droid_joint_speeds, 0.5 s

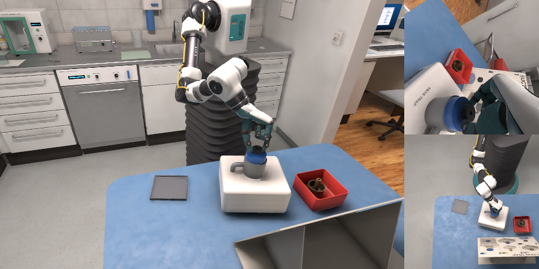R joints 32 26 96 47 -88 -59, 574 -328 191, 36 -20 -91, 49 87 0, 12, tips 15 27 124, 15 66 125, 7 44 65, -9 41 57, -21 40 52. Torso joints 452. Base. Camera 969 -798 623, -69 47 -55, 55 83 2

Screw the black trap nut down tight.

[0.08, -0.30, -0.07, -0.88, -0.09, 1.30, 1.00, 0.002, 0.002, 0.001, 0.000, 0.000, 0.000, 0.000, 0.002, -0.003, -0.001, 0.005, -0.003, -0.001, 0.003, -0.001, 0.000, 0.000, 0.000, 0.000]
